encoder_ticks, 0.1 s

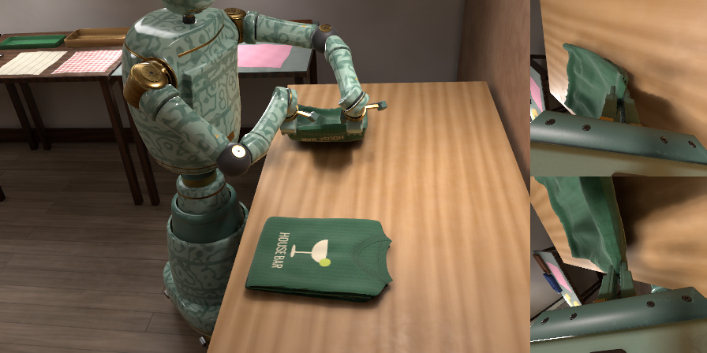R joints 63 9 -81 106 90 -77 94, 312 147 94, -18 58 -80, 24 -76 -60, 7. L joints 91 17 -106 73 129 -136 -55, 510 210 90, -17 57 -80, 23 -77 -60, 8. Torso joints 316. Base. Camera 1025 -1296 993, -42 72 -56, 89 44 -10
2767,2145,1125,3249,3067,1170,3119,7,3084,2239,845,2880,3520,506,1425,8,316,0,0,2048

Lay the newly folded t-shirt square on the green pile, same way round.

2836,2116,1118,3259,3116,1115,3199,7,3123,2280,862,2940,3546,511,1430,6,316,0,0,2048
